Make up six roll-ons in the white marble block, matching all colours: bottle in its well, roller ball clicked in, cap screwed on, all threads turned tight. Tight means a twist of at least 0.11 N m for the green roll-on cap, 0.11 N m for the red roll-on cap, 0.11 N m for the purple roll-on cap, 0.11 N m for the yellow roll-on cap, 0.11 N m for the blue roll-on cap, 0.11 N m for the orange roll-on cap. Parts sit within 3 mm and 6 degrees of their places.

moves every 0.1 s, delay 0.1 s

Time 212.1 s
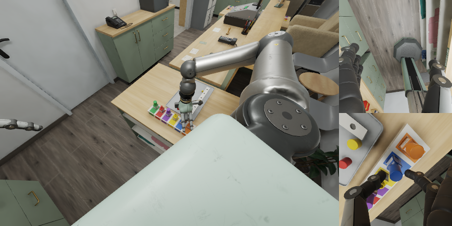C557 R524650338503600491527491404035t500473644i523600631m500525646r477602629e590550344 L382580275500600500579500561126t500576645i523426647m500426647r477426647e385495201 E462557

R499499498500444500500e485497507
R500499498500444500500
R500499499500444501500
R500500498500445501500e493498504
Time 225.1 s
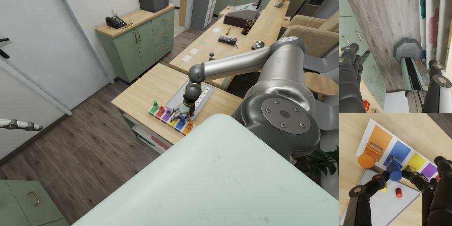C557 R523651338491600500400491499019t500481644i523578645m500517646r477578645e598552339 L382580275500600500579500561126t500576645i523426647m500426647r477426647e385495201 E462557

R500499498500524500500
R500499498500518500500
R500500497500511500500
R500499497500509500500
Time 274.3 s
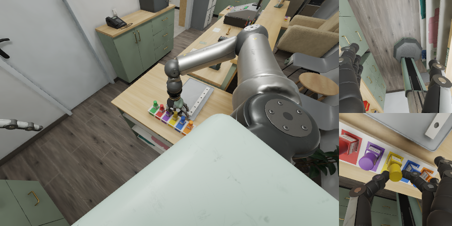C557 R512650346507600499598493483018t500481644i523577645m500517646r477578645e573548352 L382580275500600500579500561126t500576645i523426647m500426647r477426647e385495201 E462557

R501501500500555500500e505503499
R501500500500555499500
R502500499500555499500
R501501499501555500500
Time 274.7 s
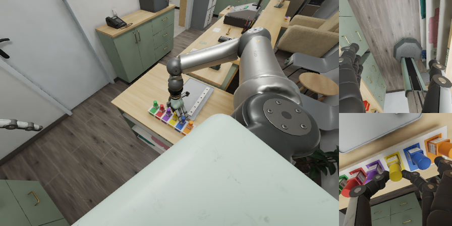C557 R512650346504600493553492415018t500482644i523577645m500517646r477578645e576550351 L382580275500600500579500561126t500576645i523426647m500426647r477426647e385495201 E462557

R501500499501555500500e510503496
R502500499500555500500
R502501499500555500500
R501500499500555500500
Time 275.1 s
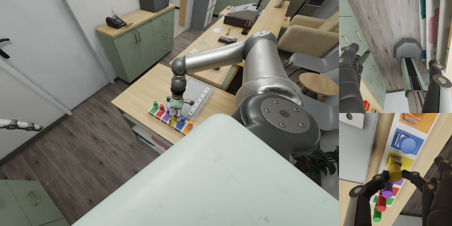C557 R512650346498600493473493404018t500482644i523577645m500517646r477578645e581552349 L382580275500600500579500561126t500576645i523426647m500426647r477426647e385495201 E462557

R501500499500555500500e506501497
R501501499500555500500
R501500498500555500500
R501500498500555500500
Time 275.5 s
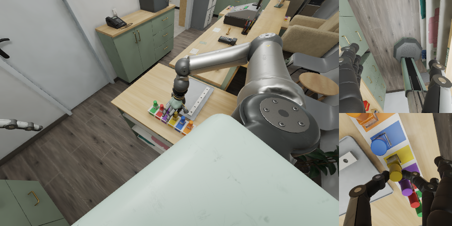C557 R512650346493600497410493456018t500482644i523577645m500517646r477578645e585553347 L382580275500600500579500561126t500576645i523426647m500426647r477426647e385495201 E462557

R501500499500554499500e499501501
R500500499500555499500
R500500498500554500500
R500500498500554500500
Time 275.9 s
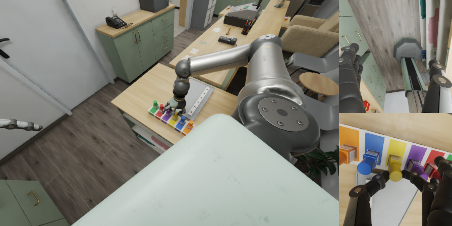C557 R512650346493600503407493537018t500482644i523577645m500517646r477578645e586554347 L382580275500600500579500561126t500576645i523426647m500426647r477426647e385495201 E462557

R500500499501553500500e490499505
R500500499501543500500
R500500499500530500500
R500500499500516500500
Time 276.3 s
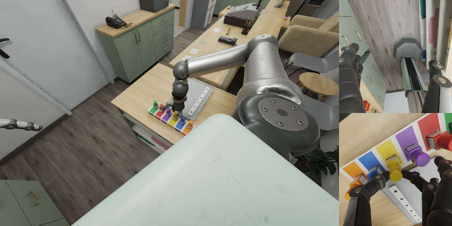C557 R512650346496600507453492588018t500482644i523577645m500517646r477578645e584554348 L382580275500600500579500561126t500576645i523426647m500426647r477426647e385495201 E462557

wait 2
Rt500512495m500480492
R500499499t500504499m500493498
Rt500499500m500501500
R500499499500499500500
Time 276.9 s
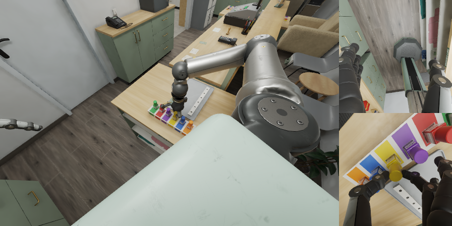C557 R512650346497600507461492592019t500481645i523577645m500518646r477578645e583554348 L382580275500600500579500561126t500576645i523426647m500426647r477426647e385495201 E462557

R501498499500495500500t500499500m500501500
R501497499501488500500
R500497499501474501500t500497500i500503499m500503500r500503499
R500498499501461501500t500494500i500510495m500506500r500510495
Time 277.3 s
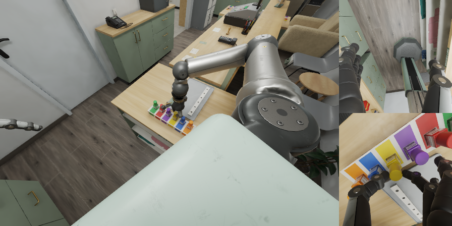C557 R512649346496600507448492585023t500479645i523577645m500520647r477578645e583554348 L382580275500600500579500561126t500576645i523426647m500426647r477426647e385495201 E462557

R501499499500452501500t500493500i500513493m500506500r500514492
R501499500500446500500t500495500i500517490m500504500r500517489e507498497
R500499500500444500500t500498500m500501500r500515489
R500499500500444500500i500509494r500511492
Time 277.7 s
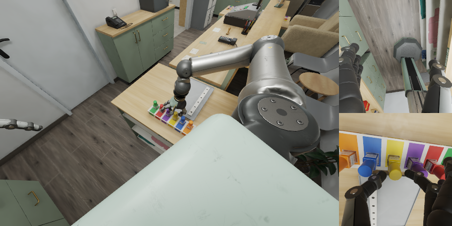C557 R512649346492600503404491527035t500473645i523592637m500525647r477593637e587554346 L382580275500600500579500561126t500576645i523426647m500426647r477426647e385495201 E462557

R500500500500445501500i500508494r500507494e499496501
R500499500500444501500
R500499499500444500500
R500499499500445500500
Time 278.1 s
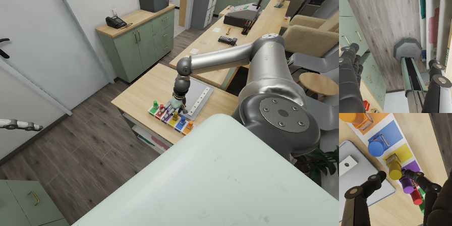C557 R512650346492600495416491446035t500473645i523602630m500525647r477602630e587553346 L382580275500600500579500561126t500576645i523426647m500426647r477426647e385495201 E462557

R499499499500444500500e486496507
R500499500500445500500
R500499499500444500500
R500499499500444500500
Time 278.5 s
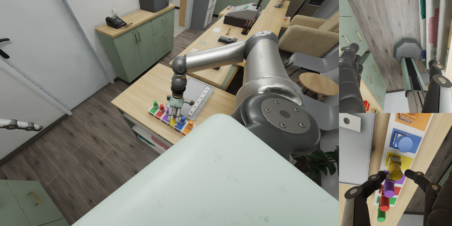C557 R512650346499600491486491401035t500473645i523602630m500525647r477602629e582552348 L382580275500600500579500561126t500576645i523426647m500426647r477426647e385495201 E462557

R500499499500444501500e484496507
R500500498500444501500
R500499498500444500500
R500499498500444500500e483488506 Le501500503
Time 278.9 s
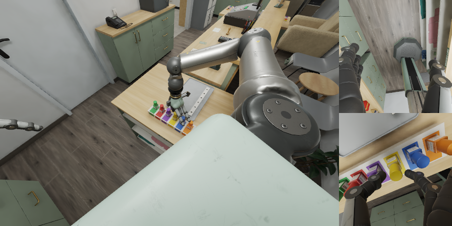C557 R512650346506600493565491424035t500473645i523602630m500525647r477602629e576550351 L382580275500600500579500561126t500576645i523426647m500426647r477426647e385495201 E462557

R499499499500444501500
R500499499500444501500e490489503
R501500498500444500500 Le498503503
R500499498500444500500
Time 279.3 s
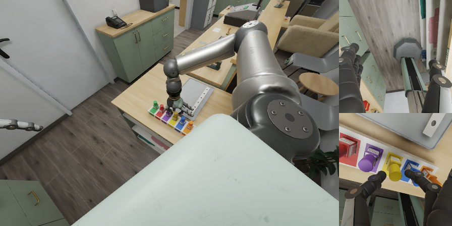C557 R512650346509600499600491500035t500473645i523602630m500525647r477602629e571547352 L382580275500600500579500561126t500576645i523426647m500426647r477426647e385495201 E462557

R501499497500445500500
R500498499500445501500e504496499
R501500499500444501500
R502500498500446500500
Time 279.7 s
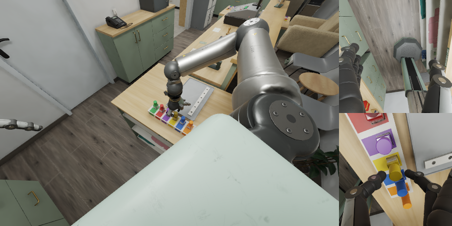C557 R512649346506600507566491574035t500473645i523602630m500525647r477602629e571545352 L382580275500600500579500561126t500576645i523426647m500426647r477426647e385495201 E462557

R501499498500456500500
R500499499500470500500
R500499499500485500500
R501499499500495500500
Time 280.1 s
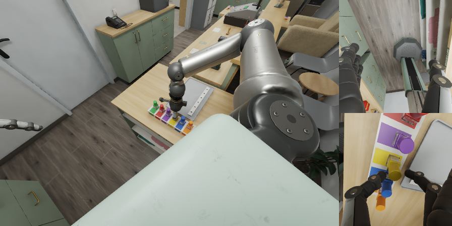C557 R512649346502600509514491599035t500473645i523602630m500525647r477602629e575545351 L382580275500600500579500561126t500576645i523426647m500426647r477426647e385495201 E462557

hold
hold
R500500499t500501500m500498500
R500501499t500505500m500495500
R501501499m500495500
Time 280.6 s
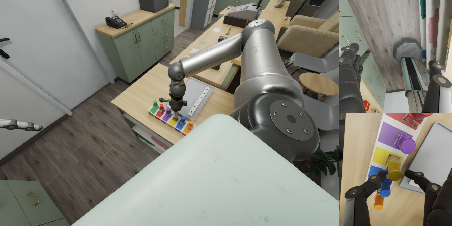C557 R512650346502600509512491599034t500473645i523602630m500525647r477602629e575545351 L382580275500600500579500561126t500576645i523426647m500426647r477426647e385495201 E462557

Rt500505500m500495500
Rt500505500m500495500
R500499499500502500500t500505500m500495500
R500499499500511500500t500505500m500495500
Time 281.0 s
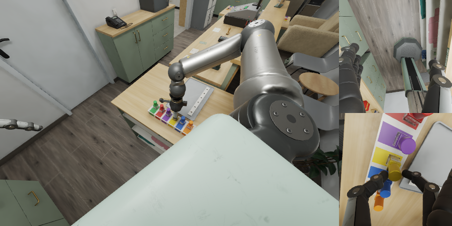C557 R512650346502600509512491599024t500478645i523602630m500519647r477602629e575545351 L382580275500600500579500561126t500576645i523426647m500426647r477426647e385495201 E462557

R500500499500522500500t500503499m500495498
R500501499500537500500t500508497i500498502m500485494r500496503
R500500499500549500500t500514494i500495505m500476489r500494505
R501500500501553500500t500516493i500492506m500475488r500494505e491501503 Le500500501
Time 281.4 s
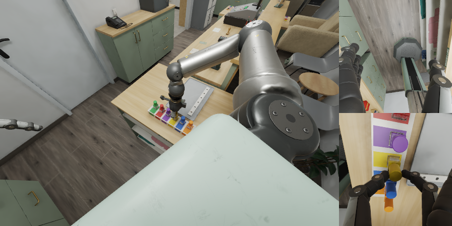C557 R512650346504600508545491589020t500480645i523602630m500517647r477602630e573546352 L382580275500600500579500561126t500576645i523426647m500426647r477426647e385495201 E462557

R501500499501554500500t500517493i500493506m500475488r500494505
R501499499500554499500i500494505r500494505
R501500500500554499500i500493505r500493505
R500500500501553500500r500493504e500501500
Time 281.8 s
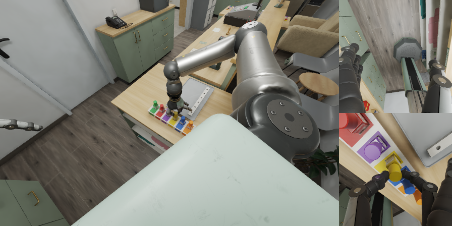C557 R512650346509600502596491528018t500481644i523595636m500516646r477595636e571547353 L382580275500600500579500561126t500576645i523426647m500426647r477426647e385495201 E462557

R501499499501554500500i500496503r500493504
R501499499500554500500r500493504
R501500500500554500500r500493504
R501500500500554500500r500493504
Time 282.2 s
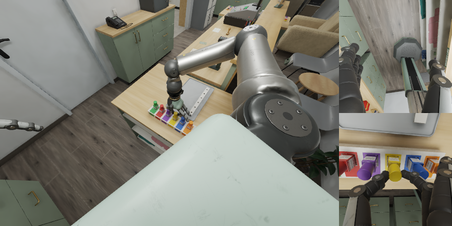C557 R512651346507600495585491449018t500481644i523587642m500516646r477587641e573549352 L382580275500600500579500561126t500576645i523426647m500426647r477426647e385495201 E462557

R500499499500554499500e509502497 Le501500503
R501499499500554499500r500496502
R501500499500554500500
R501500499500554500500
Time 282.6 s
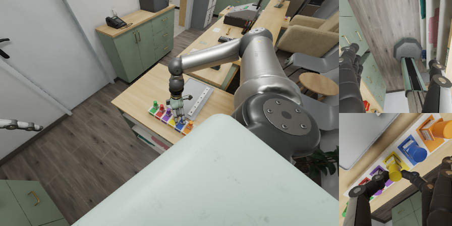C557 R512651346502600491520491403018t500481644i523589640m500517646r477580644e578550350 L382580275500600500579500561126t500576645i523426647m500426647r477426647e385495201 E462557

R500499499500554500500e510500496
R500499499500555499500
R501500499500553499500
R501500498501554500500
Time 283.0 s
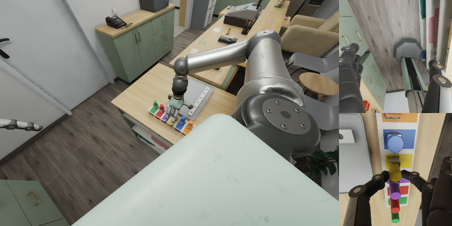C557 R512651346495600493442491419018t500481644i523589640m500517646r477579645e584551348 L382580275500600500579500561126t500576645i523426647m500426647r477426647e385495201 E462557

R501499499501554500500
R501499499500555500500
R500499499500554500500e498499501
R500500498500555500500
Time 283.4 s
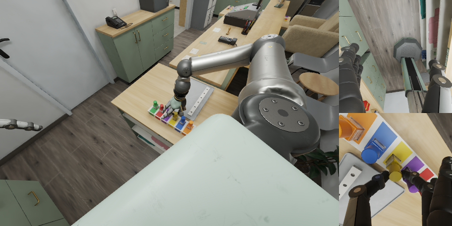C557 R512651346491600499401491487018t500481644i523589640m500517646r477579645e587553346 L382580275500600500579500561126t500576645i523426647m500426647r477426647e385495201 E462557

R500499499500554500500
R500500498500554499500
R500500498500552499500
R500499499500542500500
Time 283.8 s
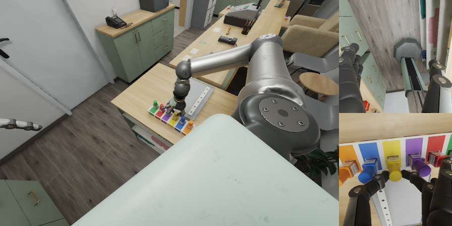C557 R512650346493600506424491565018t500481644i523589640m500516646r477579645e585553347 L382579275500600500579500561126t500576645i523426647m500426647r477426647e385495201 E462557

R500499499500530500500
R501499499501515500500e494497503
R501499499501505500500
hold
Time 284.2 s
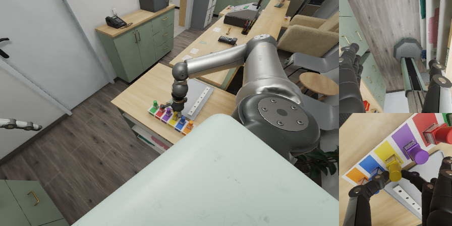C557 R512650346497600508461491592018t500481644i523589640m500517646r477579645e583553348 L382579275500600500579500561126t500576645i523426647m500426647r477426647e385495201 E462557

hold
Rt500513495m500481492r500499500
R500498499t500504499m500493498
Rt500499500m500501500r500501500
R500498499500499500500r500501500
R500498499500494500500t500499500
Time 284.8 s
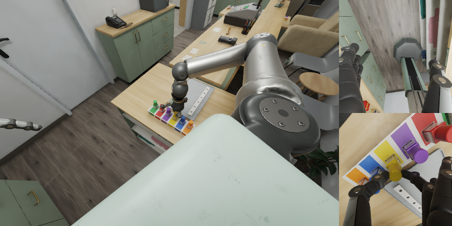C557 R512650346497600509462491592020t500480645i523589640m500518647r477578645e582553348 L382579275500600500579500561126t500576645i523426647m500426647r477426647e385495201 E462557

R501498499500487500500m500500499
R501499499500475500500t500497500m500502500
R501499499500463501500t500494500i500505497m500507500r500508496
R501499499500453501500t500493500i500506496r500514492
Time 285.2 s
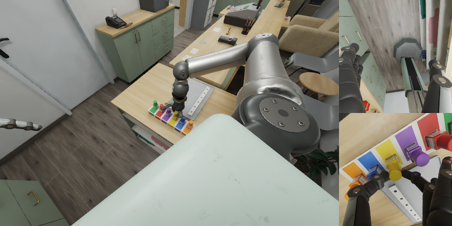C557 R512650346495600508443491582024t500478645i523589640m500519646r477579645e584553348 L382579275500600500579500561126t500576645i523426647m500426647r477426647e385495201 E462557

R501499499500447500500t500495500i500511491m500505500r500514492
R501500499500445500500t500499500i500509493r500512492e501495499
R500500499499445500500i500508493r500510493
R500499500500445500500i500505495r500507494
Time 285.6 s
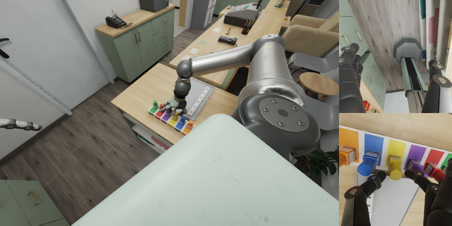C557 R512650346491600502402491519035t500472645i523597634m500525647r477593637e587552346 L382579275500600500579500561126t500576645i523426647m500426647r477426647e385495201 E462557

R500499500500445500500r500506494
R500499499500445500500
R500499499500444501500i500502498e488496506
R500499499500445501500r500505495
